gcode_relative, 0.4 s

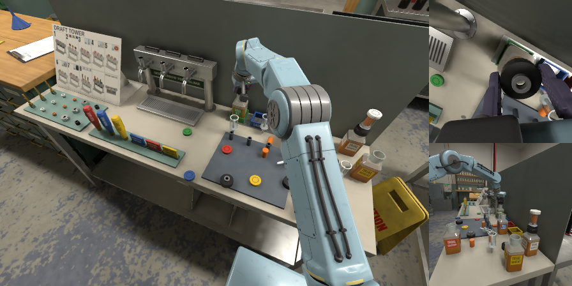R 680 419 981, 28 24 -93, 65 -76 0, 45. Base. Camera 10 216 1472, 59 26 -77, 41 -91 0

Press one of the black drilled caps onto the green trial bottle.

G91 G1 X0.4 Y-0.5 Z-13.7 A0.0 B0.0 C0.0 S32.7
